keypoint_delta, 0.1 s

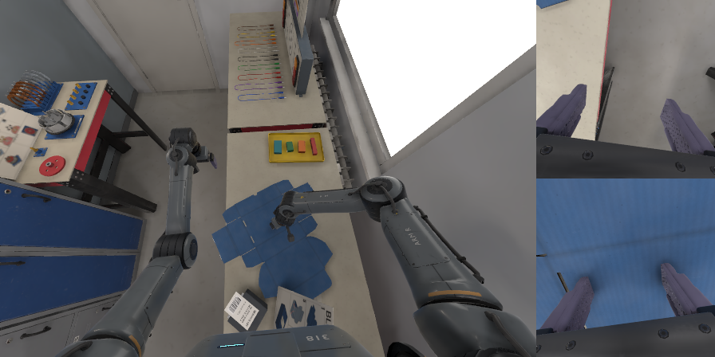R 62 908 147, -3 100 5, -86 0 -51, 86. L -290 721 365, 0 100 0, -100 0 -7, 94. Base. Head -4 67. Camera 924, 0 92 39, 100 0 0

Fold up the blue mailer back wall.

R500504499504500504497501499 L500500500
